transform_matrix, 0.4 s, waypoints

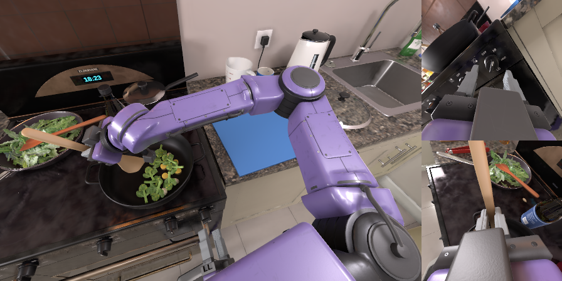R 499 119 1082, 52 63 -57, 85 -45 27, 16. L 238 -90 848, 99 -17 0, -11 -63 -77, 56. Base. Head -26 50. Camera 119 -34 1445, 58 -28 -77, -44 -90 0
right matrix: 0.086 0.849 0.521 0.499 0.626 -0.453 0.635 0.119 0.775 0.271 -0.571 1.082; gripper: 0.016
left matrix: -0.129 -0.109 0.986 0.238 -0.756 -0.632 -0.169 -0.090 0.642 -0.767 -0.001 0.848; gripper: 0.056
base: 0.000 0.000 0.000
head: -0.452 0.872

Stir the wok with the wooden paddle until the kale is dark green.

right matrix: 0.086 0.849 0.522 0.522 0.627 -0.453 0.634 0.111 0.774 0.272 -0.571 1.072; gripper: 0.000
left matrix: -0.130 -0.107 0.986 0.239 -0.757 -0.631 -0.169 -0.090 0.640 -0.768 0.001 0.848
head: -0.451 0.871
